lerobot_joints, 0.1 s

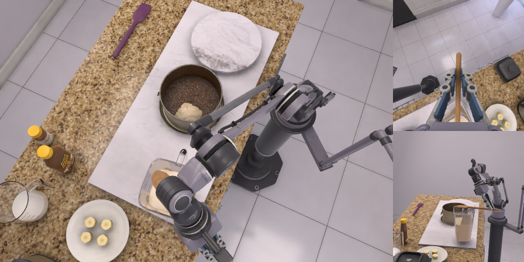R joints -22 38 60 33 88 93, 460 330 313, -17 52 -83, 95 32 0, 11. Camera 484 276 1023, -11 -30 -95, -94 34 0
{"j1.pos": -22.4, "j2.pos": 38.2, "j3.pos": 59.6, "j4.pos": 33.3, "j5.pos": 87.8, "j6.pos": 93.0, "grip.pos": 10}

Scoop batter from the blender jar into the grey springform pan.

{"j1.pos": -18.4, "j2.pos": 37.7, "j3.pos": 59.8, "j4.pos": 42.5, "j5.pos": 90.1, "j6.pos": 89.8, "grip.pos": 0}
